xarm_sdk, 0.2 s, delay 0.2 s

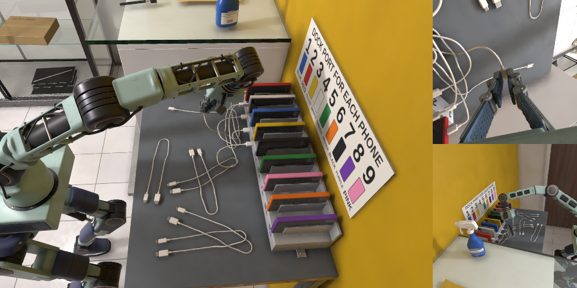R 563 211 108, -33 36 -87, -94 -3 34, 11. Base. Camera 503 -477 802, 9 61 -79, 99 -10 4
arm.set_servo_cartesian([562.6, 211.2, 107.7, 158.7, 20.6, -95.8])
arm.set_gripper_position(67)
base.move(0.0, 0.0, 0.0)

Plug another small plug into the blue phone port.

arm.set_servo_cartesian([588.1, 190.1, 107.3, 145.5, 18.4, -123.1])
arm.set_gripper_position(0)
base.move(0.2, 0.0, 0.0)
